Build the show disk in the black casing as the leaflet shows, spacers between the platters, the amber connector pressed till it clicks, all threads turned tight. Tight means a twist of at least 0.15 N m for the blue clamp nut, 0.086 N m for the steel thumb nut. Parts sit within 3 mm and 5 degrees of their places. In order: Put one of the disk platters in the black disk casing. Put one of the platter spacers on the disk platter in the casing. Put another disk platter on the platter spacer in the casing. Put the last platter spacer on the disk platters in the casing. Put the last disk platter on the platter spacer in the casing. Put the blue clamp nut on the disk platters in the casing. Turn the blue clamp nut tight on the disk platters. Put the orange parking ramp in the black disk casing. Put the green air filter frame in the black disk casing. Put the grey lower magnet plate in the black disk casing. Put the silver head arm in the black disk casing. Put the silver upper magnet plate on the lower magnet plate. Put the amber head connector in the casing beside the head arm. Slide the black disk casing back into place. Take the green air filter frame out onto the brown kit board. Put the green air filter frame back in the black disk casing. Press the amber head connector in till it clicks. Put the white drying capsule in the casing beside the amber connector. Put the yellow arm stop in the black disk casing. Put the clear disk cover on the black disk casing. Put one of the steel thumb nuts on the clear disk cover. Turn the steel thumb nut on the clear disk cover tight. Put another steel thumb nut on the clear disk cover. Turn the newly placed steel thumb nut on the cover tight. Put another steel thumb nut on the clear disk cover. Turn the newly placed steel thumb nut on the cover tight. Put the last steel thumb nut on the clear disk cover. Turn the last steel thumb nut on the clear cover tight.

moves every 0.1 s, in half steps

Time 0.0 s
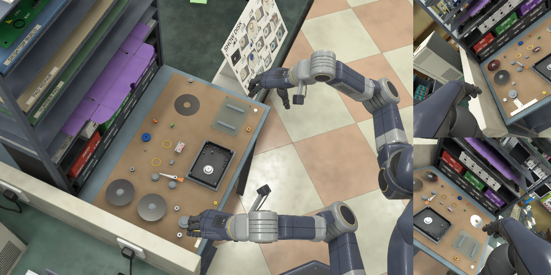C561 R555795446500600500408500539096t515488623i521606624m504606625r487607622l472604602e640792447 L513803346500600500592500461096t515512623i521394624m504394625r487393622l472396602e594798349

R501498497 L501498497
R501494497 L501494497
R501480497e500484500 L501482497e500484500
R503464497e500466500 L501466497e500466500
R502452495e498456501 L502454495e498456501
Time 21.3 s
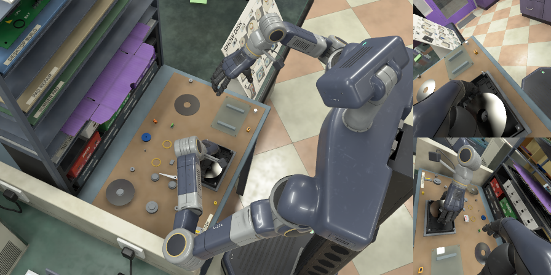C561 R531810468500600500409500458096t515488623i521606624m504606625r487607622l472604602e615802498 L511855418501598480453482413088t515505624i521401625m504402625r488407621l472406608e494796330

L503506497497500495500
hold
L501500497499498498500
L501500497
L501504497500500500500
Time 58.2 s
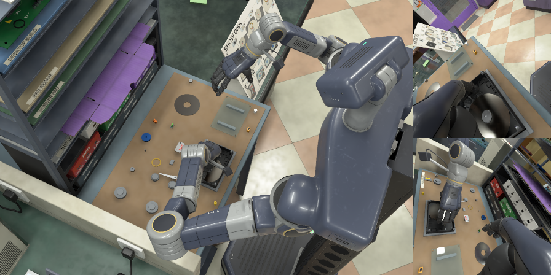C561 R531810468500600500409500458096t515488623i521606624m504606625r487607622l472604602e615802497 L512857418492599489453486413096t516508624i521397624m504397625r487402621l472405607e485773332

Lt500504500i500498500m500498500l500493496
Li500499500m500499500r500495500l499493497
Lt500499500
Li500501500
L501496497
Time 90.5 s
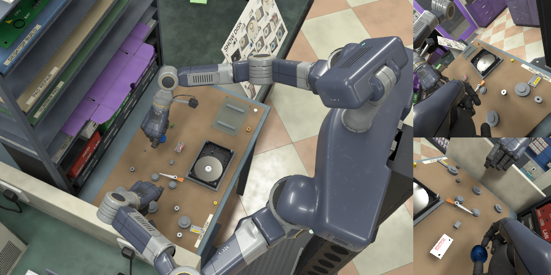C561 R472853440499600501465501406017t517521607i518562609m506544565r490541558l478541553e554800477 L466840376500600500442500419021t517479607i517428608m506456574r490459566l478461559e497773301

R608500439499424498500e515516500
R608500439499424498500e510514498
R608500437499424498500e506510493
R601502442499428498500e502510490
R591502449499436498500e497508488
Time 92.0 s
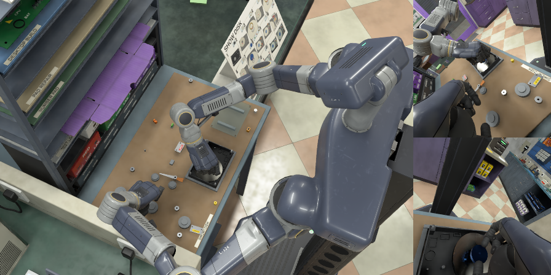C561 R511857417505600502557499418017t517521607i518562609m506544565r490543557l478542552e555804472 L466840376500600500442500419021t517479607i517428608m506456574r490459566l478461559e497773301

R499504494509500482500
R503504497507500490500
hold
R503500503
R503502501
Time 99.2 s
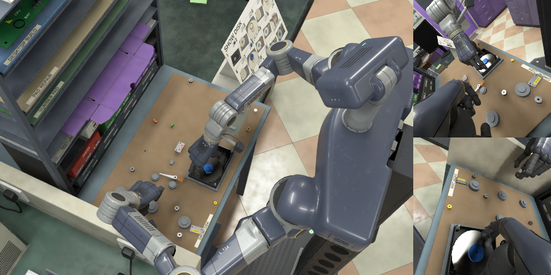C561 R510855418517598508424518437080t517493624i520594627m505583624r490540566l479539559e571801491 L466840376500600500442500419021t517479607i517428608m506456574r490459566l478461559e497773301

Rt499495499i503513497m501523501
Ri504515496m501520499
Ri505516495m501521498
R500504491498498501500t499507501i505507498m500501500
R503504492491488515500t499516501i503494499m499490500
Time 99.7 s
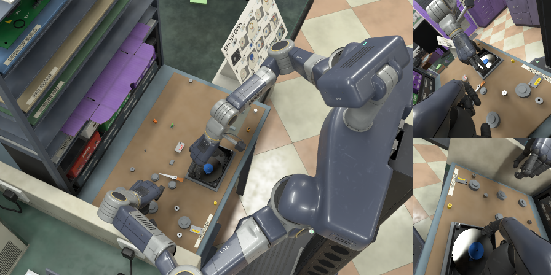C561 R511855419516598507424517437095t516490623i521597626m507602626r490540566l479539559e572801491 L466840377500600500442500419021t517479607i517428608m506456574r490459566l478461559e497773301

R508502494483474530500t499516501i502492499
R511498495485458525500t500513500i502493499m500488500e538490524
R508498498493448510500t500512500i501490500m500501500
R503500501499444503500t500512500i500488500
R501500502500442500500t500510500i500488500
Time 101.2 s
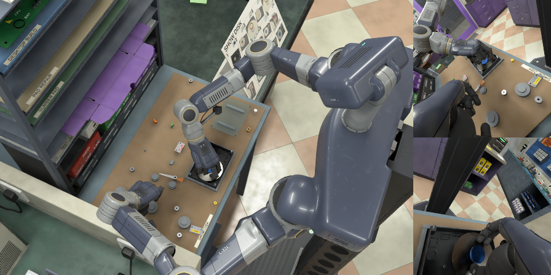C561 R511855417500600499560499420041t515520624i524575625m506577626r490540566l479539560e551790482 L466840376500600500442500419021t517479607i517428608m506456574r490459566l478461559e497773301

R503498501503442501500
R503500501503442501500
R503500501500442500500
R503500501500442500500e464480455
R503498501500442500500
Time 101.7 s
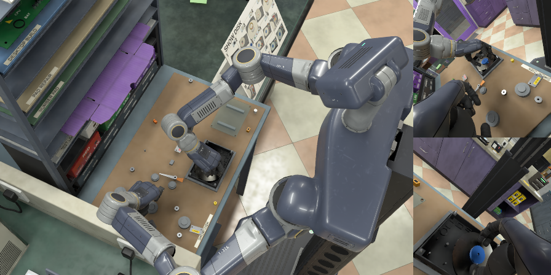C561 R511856417500600500593500464041t515519624i523575625m506575626r490540566l479539560e541786470 L466840376500600500442500419021t517479607i517428608m506456574r490459566l478461559e497773301

R503498501500444500500
R503504501501464502500
R503508501t500503500i500497500m500496500
Rt500505500i500495500m500495500
Rm501495500
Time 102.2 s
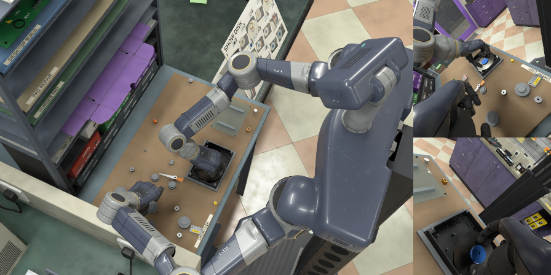C561 R511856417499600500600501491037t515520624i523572625m506572625r490540566l479539560e538784465 L466840376500600500442500419021t517479607i517428608m506456574r490459566l478461559e497773301

R503504501t500505500i500495500m501495500
Rt500504500i500495500m500495500
Rt500505500i500495500m500495500
Rt500505500i501500500m499500500
Rt500505500i500501500m500501500
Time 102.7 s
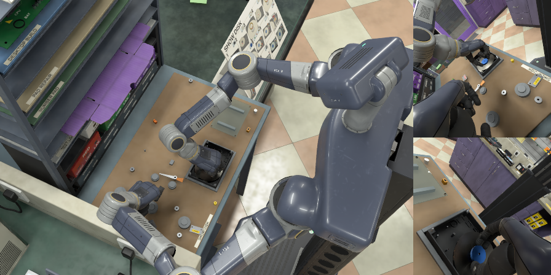C561 R511856417499600500600501491028t515524625i524567626m506568626r490540566l479539560e538784465 L466840376500600500442500419021t517479607i517428608m506456574r490459566l478461559e497773301

Rt500502500i500498500m500499500
Rt500505499i499496499m500496499r500500499l500500499
Rt501509498i499493499m500493498r500500497l500500497
Rt501512497i499493498m500492498l501500497
Rr500500497
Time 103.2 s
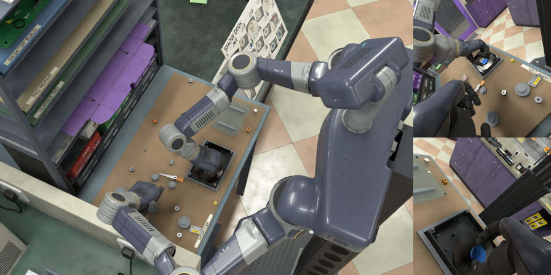C561 R511856417499600500600501491026t515526625i524566626m506567625r490540564l479539557e538784465 L466840376500600500442500419021t517479607i517428608m506456574r490459566l478461559e497773301

Rr500500497l501501498
Rl501500498
R503506501500504500500r500500497l500500498
R503508501500510500500r500500497l500500498
R502508499499522498500
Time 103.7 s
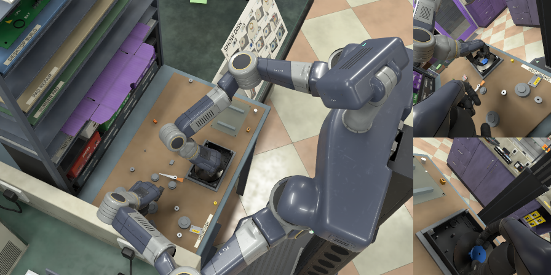C561 R511856417499600500599501486025t515526624i524566625m507567625r491540559l479540554e538784465 L466840376500600500442500419021t517479607i517428608m506456574r490459566l478461559e497773301

R502508499499536498500r499501497l500501498e509506516
R503508501500564500500e528514542
R503508501500592500500e551528567
R503508501500606500500r500501499l500501499e568536576
R503508501500608500500e579536576
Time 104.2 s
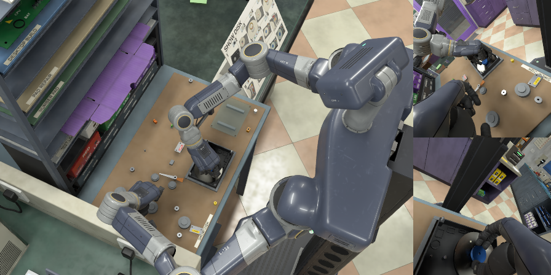C561 R511857417500600501564501423025t514526624i524566625m507567625r490541557l478541552e548789478 L466840376500600500442500419021t517479607i517428608m506456574r490459566l478461559e497773301

R501506502498606501500e584532567
R501506502498602501500r500501499l500500499
R501506502500596500500
R502506504500590500500e570518538
R502506504498584501500
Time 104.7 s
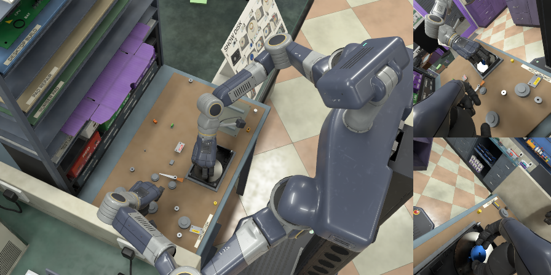C561 R511857417500600501488501401025t514526624i524566625m507567625r490542556l478542551e569796493 L466840376500600500442500419021t517479607i517428608m506456574r490459566l478461559e497773301

R502506504498580501500
R502506504500576500500
R503506503500572500500t503511498r500501500
R503506503500572500500
R503506503500574500500
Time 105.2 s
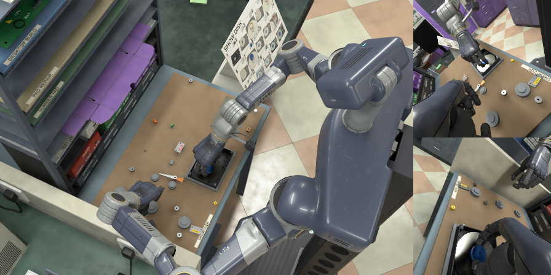C561 R511856417500600501427500431025t514527624i524566625m506567625r490543556l478542551e581803494 L466840376500600500442500419021t517479607i517428608m506456574r490459566l478461559e497773301

R502506504500580500500
R502506504498588501500
R502506504498594501500
R501504502500596500500e513566395
R501504502500596500500
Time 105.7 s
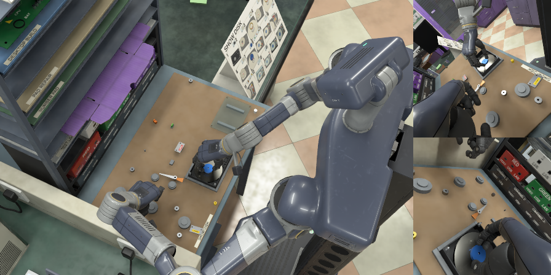C561 R511856417500600500401500514025t515526624i524566625m506567625r490543556l478542551e591824471 L466840376500600500442500419021t517479607i517428608m506456574r490459566l478461559e497773301

R503506503500594500500e468528420
R503506503500590500500e440506446
R503506503500588500500
R505504502500570500500
R504504500500534500500
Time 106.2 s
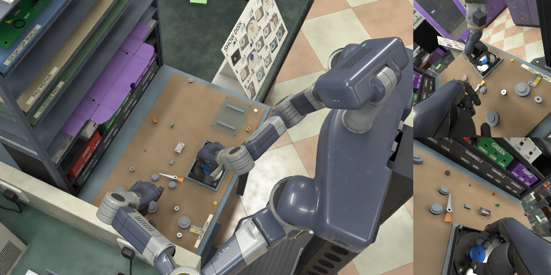C561 R511856417500600500433500574025t515526624i524566625m507566625r490543556l478542551e578827455 L466840376500600500442500419021t517479607i517428608m506456574r490459566l478461559e497773301

R503504501500510500500
hold
hold
R504504500500498500500t501506499i499497499m500497499
R504502500500492500500t499500500i500499500m500500501
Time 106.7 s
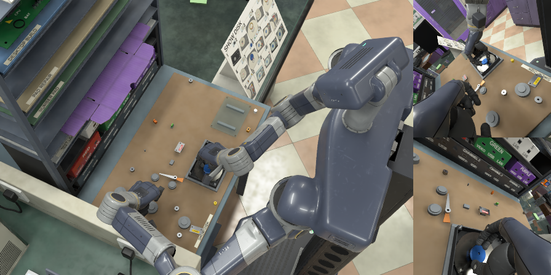C561 R511856417500600500436500576025t516526625i524566625m506566625r490543556l478542551e577827455 L466840376500600500442500419021t517479607i517428608m506456574r490459566l478461559e497773301

R504502500500480500500t500498500i500501500m500502500
R504502500500466500500t500497500i500503500m500503500e529504520
R504504500498446501500t500496500i500504500m500504500
R503502501498428501500t499493500i500507500m500507500r500499502l500499501
R503502501500416500500t498492500i500507500m500508500r500500504l501498505
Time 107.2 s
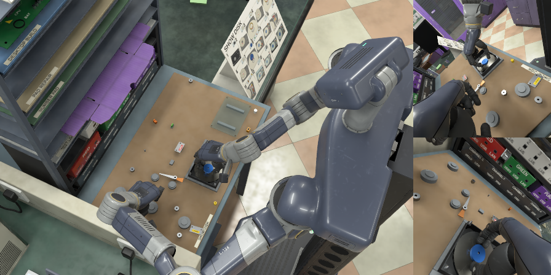C561 R511856417500600501407500537036t516521624i524572625m506572625r490543557l478541551e588828460 L466840376500600500442500419021t517479607i517428608m506456574r490459566l478461559e497773301

R502502499498412501500t498493500i500507500m500507500r500499504l500499504
R502502499498410501500i499505500m500505500r500497504l501498504
R503502501498406501500t499497500r500498504l501499504
R503502501498408501500t499498500r500499505l501499504
R503502503498416501500t500504500i500499500m500499500
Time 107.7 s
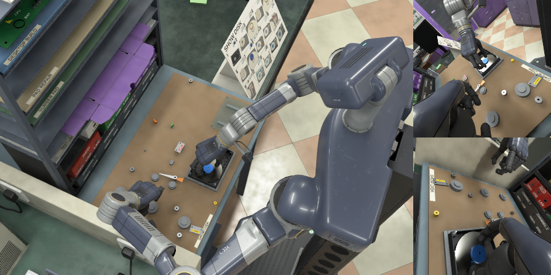C561 R511857417500600501411500454046t515517624i523577625m506578625r490540564l479539558e591818481 L466840376500600500442500419021t517479607i517428608m506456574r490459566l478461559e497773301

R503502501499424498500t500510499i500496500m500496500r500500501l500501500
R503502501499428498500t501514498i500494500m500494499r500500497l501500497
R503502501497430499500
R503502501497430499500t500505499i500495499m500496499r500500497l501500497
R500502500498426501500i500497500m500498500r500500497l500500498
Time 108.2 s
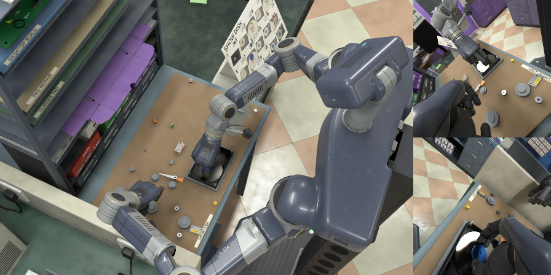C561 R511857417500600501455501411030t517527623i523573625m506572624r490540562l479539556e577801494 L466840376500600500442500419021t517479607i517428608m506456574r490459566l478461559e497773301

R500502500498422501500t499500501i501498500m500500501l500501498
R500500500500418500500t499499501i501500501r500501498
R500502500500412500500t499498500m500502500l500501500
R502502499500406500500t499498500m500501500r499501501e416476453
R502502499500400500500t499500500i500499500m500499500r499500502l500500502
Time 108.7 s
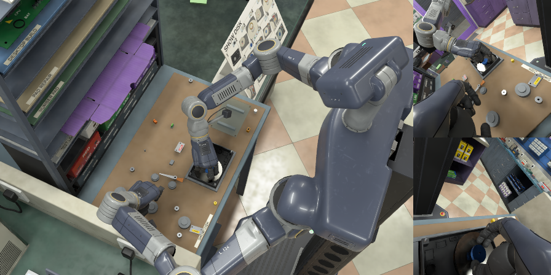C561 R511857417499600500542501409032t516525624i524572626m506573625r490541560l479540554e559795487 L466840376500600500442500419021t517479607i517428608m506456574r490459566l478461559e497773301

R502502499500396500500r500500503l500500502e411464431
R504502498500392500500t499495501i500502500m500502501l500499502e414456423
R504502498502402499500t499504500i500498500m500498500
R502502499502420499500t500509498i500496499m500496499r500500499l500500499e450472435
R503502501500440500500t500512497i500495499m500494498r500500497l501501498
